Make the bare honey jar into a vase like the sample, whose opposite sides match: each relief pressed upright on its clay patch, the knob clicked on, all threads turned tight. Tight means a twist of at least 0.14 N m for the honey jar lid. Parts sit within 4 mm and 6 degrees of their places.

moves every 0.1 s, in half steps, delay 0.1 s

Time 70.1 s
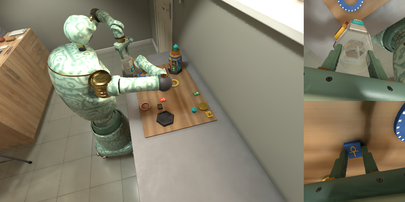C551 R483695450528595513459500591031e502633379 L433654480499600501442500418052e388596535

R488468492523528550500 L557484421
R488472482529538568500 L561482415
R486470474529542578500e481560386 L561486413502500498500
R486470466523542584500 L561494413
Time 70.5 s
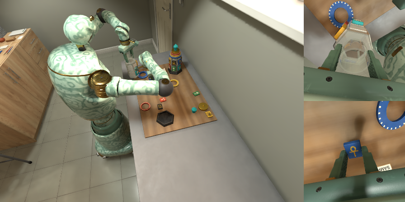C551 R481686448502597524478477595031e502635366 L445652464499600500442500418052e403594522

R488470460519540588500 L557506419
R488468460513538590500 L541522444
R484468462507534592500 L522534470
R480472472501528594500 L508532490
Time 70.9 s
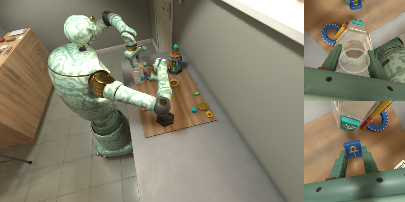C551 R479680441461583541520464591031e495644345 L456653449499600501442500418052e416595507

R480474482497524590500 L500526498
R482480492497516576500 L498520502
R484486498497510556500 L498514500
R488494502496504532500 L498510500
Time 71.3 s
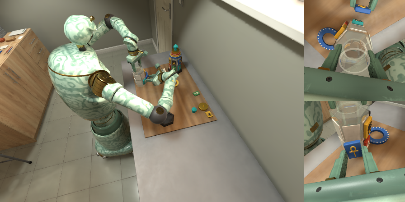C551 R475674436426541553555491583031e491650339 L458661446500600501442501418052e418599507

hold
R498500498500500502500
hold
R498500500
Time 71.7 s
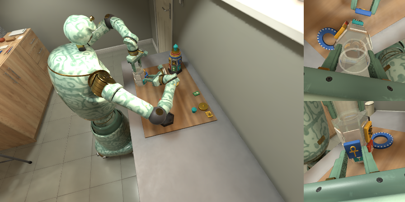C551 R474673436422531554557500582031e490653339 L458661446500600500442500418052e418599507

R488498510504500502500
R476498520508502506500
R474498522
R476498516
